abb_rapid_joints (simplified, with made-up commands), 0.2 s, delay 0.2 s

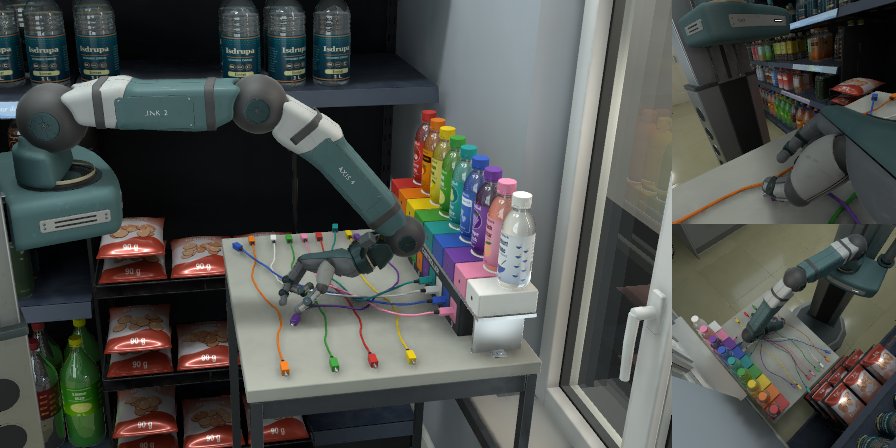R joints 25 80 60 102 -120, 401 -203 39, -73 -23 -64, -35 93 7, 11, tips 15 28 124, 15 66 125, 6 43 74. Torso joints 733. Base. Camera -174 -1384 752, 45 80 -39, 87 -48 1
MoveAbsJ [25.5,79.9,59.6,102.4,-119.9], v10, fine, tool0;
g_MoveTo 11.5;
Set_thumb [15.4,28.2,124.3];
Set_index [15.1,66.0,125.2];
Set_middle [6.1,43.2,74.4];
Set_torso [732.5];
Set_base [0.0,0.0,0.0];

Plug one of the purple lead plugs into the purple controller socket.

MoveAbsJ [25.1,86.6,49.9,106.2,-119.4], v200, fine, tool0;
Set_thumb [16.0,28.9,124.3];
Set_index [15.7,66.0,125.0];
Set_middle [5.8,43.3,73.7];
